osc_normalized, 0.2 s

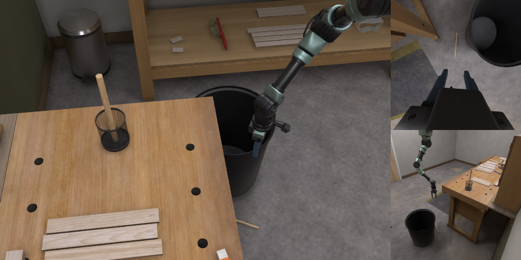R 264 63 616, 1 0 -100, 29 -96 0, 40. Camera -119 895 1858, 39 -48 -79, -78 -62 -1

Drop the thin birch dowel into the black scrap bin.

[-0.026, 0.034, -0.059, -0.001, 0.013, 0.010, 0.00]
